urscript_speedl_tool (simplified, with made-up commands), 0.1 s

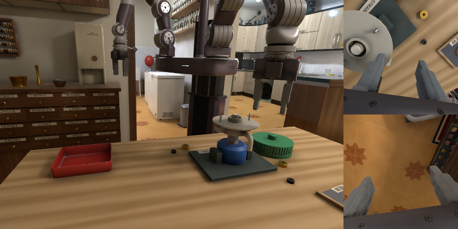R -284 79 1086, 0 100 0, 70 0 -72, 94. L 263 110 490, 0 100 0, 82 0 -57, 53. Base. Camera 305, 1 27 96, 100 -3 0

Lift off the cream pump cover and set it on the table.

right: speedl(in_tool([0.000, 0.000, 0.000, 0.00, 0.00, 0.00]), a=5)
right: rq_move(0)
left: speedl(in_tool([-0.007, -0.185, -0.002, 0.00, 0.00, 0.00]), a=5)
left: rq_move(110)
set_base([0.000, 0.000, 0.00])
